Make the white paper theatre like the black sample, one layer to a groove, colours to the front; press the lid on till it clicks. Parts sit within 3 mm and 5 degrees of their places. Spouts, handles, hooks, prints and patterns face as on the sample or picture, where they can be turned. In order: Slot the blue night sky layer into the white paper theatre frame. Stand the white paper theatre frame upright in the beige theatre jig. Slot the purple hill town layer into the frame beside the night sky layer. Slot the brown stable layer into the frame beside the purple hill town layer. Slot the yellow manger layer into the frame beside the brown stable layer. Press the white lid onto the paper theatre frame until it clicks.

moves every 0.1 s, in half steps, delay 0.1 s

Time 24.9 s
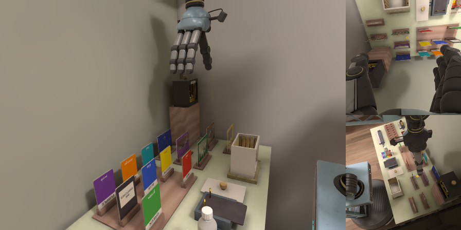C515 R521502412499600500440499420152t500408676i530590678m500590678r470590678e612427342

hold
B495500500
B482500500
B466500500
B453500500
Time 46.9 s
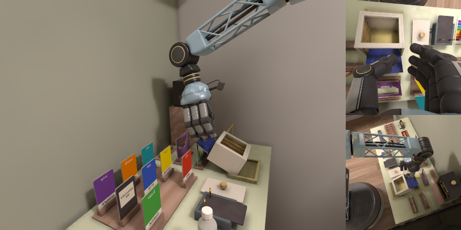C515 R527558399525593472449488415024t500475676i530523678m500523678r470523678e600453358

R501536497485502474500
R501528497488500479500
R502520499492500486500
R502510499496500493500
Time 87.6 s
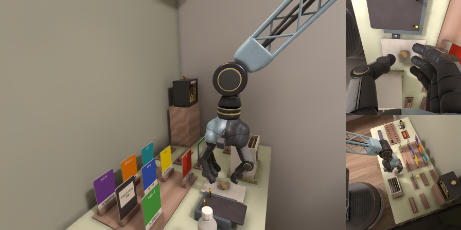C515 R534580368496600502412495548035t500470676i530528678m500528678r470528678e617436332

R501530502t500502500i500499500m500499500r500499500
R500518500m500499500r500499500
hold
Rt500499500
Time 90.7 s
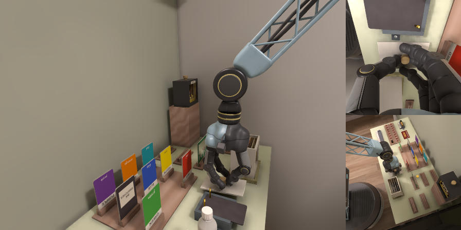C515 R534581369496600502412495548016t500484675i530500676m500523679r470501675e616437332

R507400508
R513396515500498500500
R521416525499490498500
R525444527499480498500
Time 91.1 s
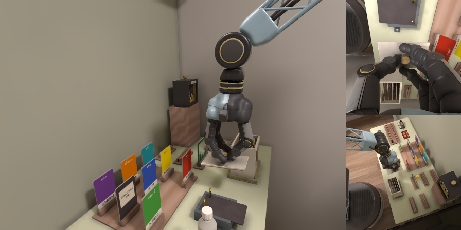C515 R536561371495600502412495546015t500484675i530500676m500523679r470501675e627432326

R520470523499470498500
R517484518500464500500
R513490515500462500500
R516492516500462500500
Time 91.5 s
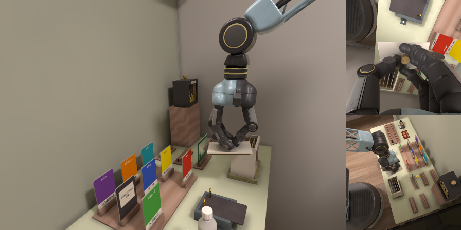C515 R540555375495600501403495526015t500484675i530500676m500523679r470501675e632431325

R516492516499460498500
R517494518499460498500
R518496520500462500500
R518498520500462500500
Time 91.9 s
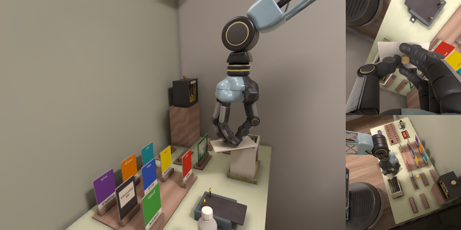C515 R543553379496600499400496497015t500484675i530500676m500523679r470501675e634431326

R519498521500462500500
R520500523500460500500i500499500m500486495r500499500
R525500525500460500500
R525500525500462500500
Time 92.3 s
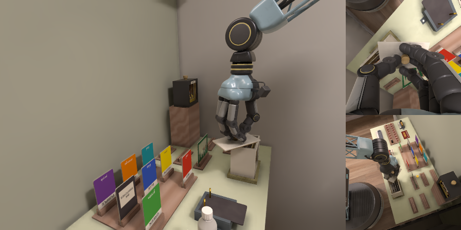C515 R548553383495600498405495469015t500484675i530500676m500523679r470500675e635431326

R524500526502462499500
R523502524502460499500
R523502524499460498500
R523502524499462498500
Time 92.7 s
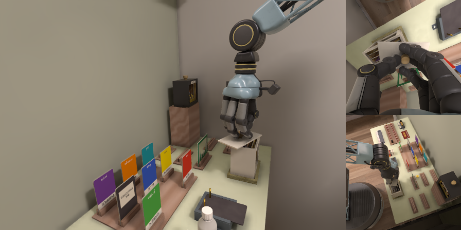C515 R553553388496600498418495443015t500484675i530499676m500523679r470500675e636430327

R524500526500462500500
R523500524500462500500
R523500524500462500500
R519502521500466500500
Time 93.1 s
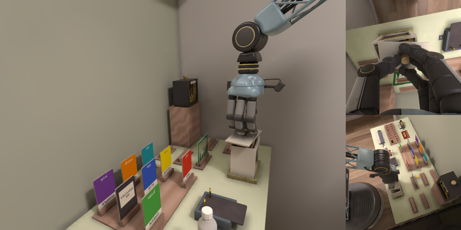C515 R557553393497600496436495423015t500484675i530499676m500523679r470500675e637431329

R513500515502474499500
R509500511502484499500t500507498m500485495
R505500504500492500500
hold
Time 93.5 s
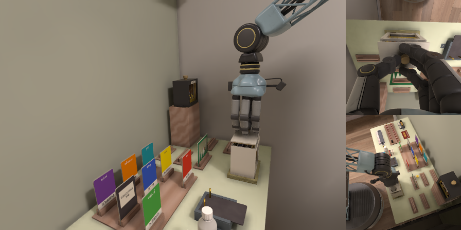C515 R560554396498600496450496413015t500484675i530499676m500522679r470500675e637431330

hold
hold
R500502500501500502500
R501506502503500505500
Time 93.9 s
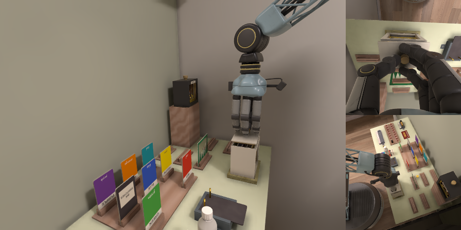C515 R560554397498600496451495413015t500483676i530499676m500522679r470500675e637431331

R504510503503500510500
R504510503503500510500
R503510501
R502510499
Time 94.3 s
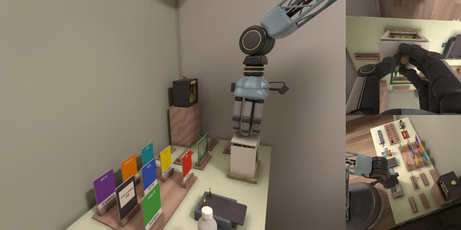C515 R561556397492600498451494413015t500483676i530499676m500522679r470500675e639430329

R502508495
R502504492497500499500
R500504496494500497500
R497508504490500494500
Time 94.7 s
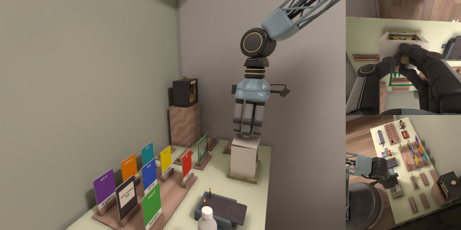C515 R561557396492600497451494413015t500483676i530499676m500522679r470500675e639430329

R497508506490500494500
hold
R501502502
hold
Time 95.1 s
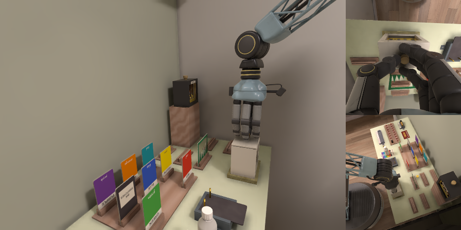C515 R560558397495600492451491413015t500483676i530499676m500522679r470500675e636432333

hold
R500508500
R500514500
R500518500
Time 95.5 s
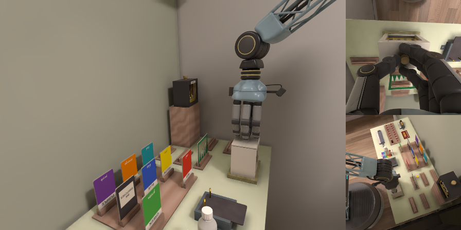C515 R560559397495600492451491413015t500483675i530499676m500522679r470500675e636432334

R499522498
R499526498t500510496i500499500m500489497r500499500
R499530498
hold
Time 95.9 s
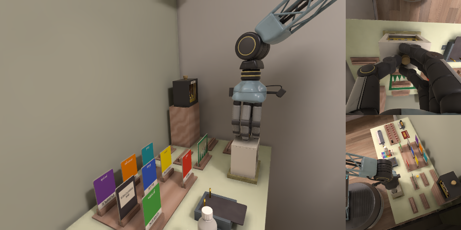C515 R561559397495600493451491413015t500486674i530499676m500524679r470499675e635432334

hold
hold
R499518494t500504499m500493499
R499508494t500499500m500499500
R498500497i500501500m500501500r500501500
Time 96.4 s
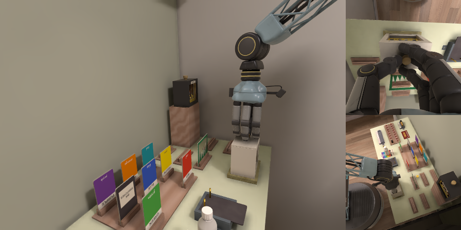C515 R561559397495600493451492413016t500486673i530498676m500525679r470499675e635432334

R498494497
R499492498t500500499i500502500m500502500r500502500
R499490498t500499500i500502500r500502500
R500478500t500495500i500506501m500505500r500506501
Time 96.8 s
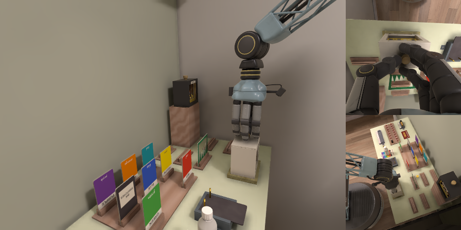C515 R560558397495600492451491413019t500484673i530499676m500527679r470500675e636432333

R500458500t500488502i500515502m500507500r500515502
R500438500t500485502i500517502m500507499r500518502
R500430500t500490502i500518501m500503499r500519502
R500440500t500496501i500514501m500500499r500513501
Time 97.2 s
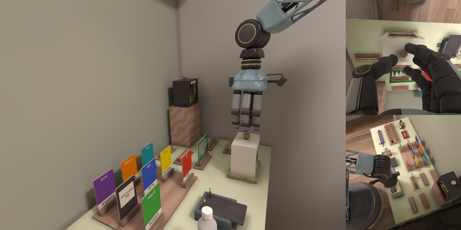C515 R560549397495600492451491413037t500473675i530513677m500533679r470514677e638431330

R501458502m500498500
R501480502t500502500m500497500r500504500
R500494500i500502500m500497500
Rm500497500
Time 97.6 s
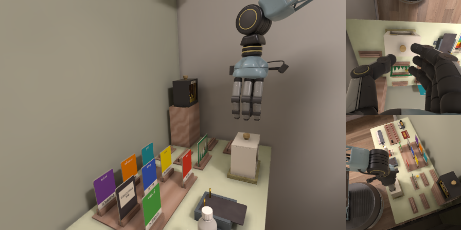C515 R561541397495600492451491413036t500472676i530524678m500531678r470525678e641430327

Rm500497500
Rm500497500
Rm500497500
Rm500497500
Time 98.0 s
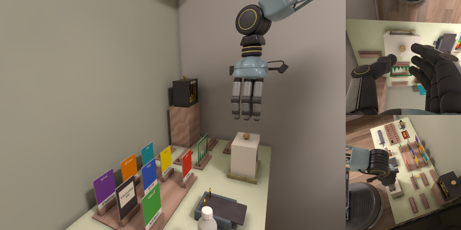C515 R560541397495600492451491413032t500473676i530525678m500528678r470525678e640430327

hold
hold
hold
hold
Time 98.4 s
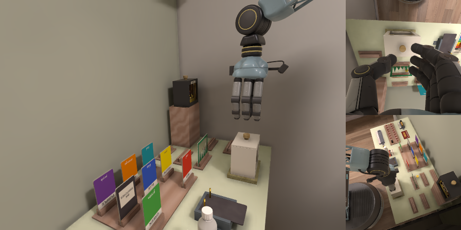C515 R560541397495600492451491413030t500473676i530525678m500526678r470525678e640430327

done
